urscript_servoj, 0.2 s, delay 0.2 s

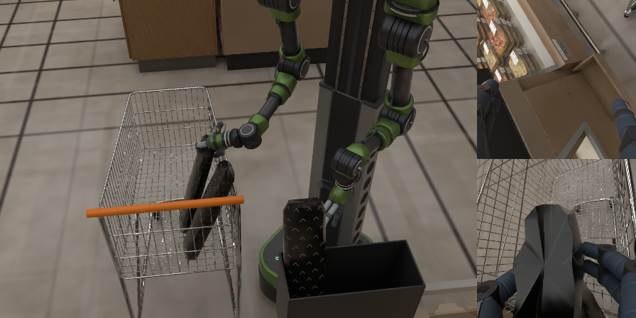R joints -6 -26 101 101 63 70, 327 -383 939, 2 -66 -75, -73 50 -46, 43, tips 0 -25 145, 12 35 146, -12 36 146. L joints 0 -20 123 0 -106 0, 407 220 1010, 60 0 -80, -80 0 -60, 126, tips 0 75 145, 12 -74 147, -12 -74 147. Torso joints 813. Camera 1425 713 2346, -56 -47 -68, -63 78 -2
servoj([-0.1074, -0.4524, 1.7580, 1.7606, 1.0955, 1.2150]) # right
rq_move(168) # right
set_thumb([0.000, -0.025, 0.145]) # right
set_index([0.012, 0.035, 0.146]) # right
set_middle([-0.012, 0.036, 0.146]) # right
servoj([0.0006, -0.3497, 2.1523, 0.0027, -1.8572, -0.0024]) # left
rq_move(0) # left
set_thumb([0.000, 0.075, 0.145]) # left
set_index([0.012, -0.074, 0.147]) # left
set_middle([-0.012, -0.074, 0.147]) # left
set_torso([0.813])

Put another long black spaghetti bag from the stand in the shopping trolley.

servoj([-0.1380, -0.4610, 1.7536, 1.7366, 1.1245, 1.2527]) # right
rq_move(199) # right
set_thumb([0.000, -0.001, 0.136]) # right
set_index([0.012, 0.014, 0.141]) # right
set_middle([-0.012, 0.013, 0.141]) # right
servoj([0.0013, -0.3507, 2.1524, 0.0024, -1.8559, -0.0031]) # left
